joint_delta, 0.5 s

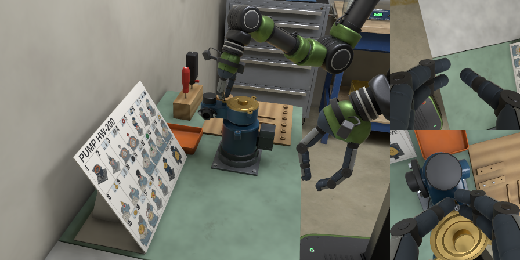R joints -22 20 99 14 -94 131, 575 -32 222, 11 -27 -96, -33 -92 22, 1, tips 0 -9 146, 12 8 146, -12 11 147. L joints 50 -6 138 43 -92 115, 399 457 293, 34 25 -91, 87 -45 20, 13, tips 0 15 145, 12 -14 147, -12 -15 147. Torso joints 723. Base. Camera 590 1042 740, 5 -85 -52, -100 -7 2

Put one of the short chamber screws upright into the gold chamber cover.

R417495490319512494499t500502500i500500500m500497499 L500500500500500500499t500499499i500500500m500500500 B500500500
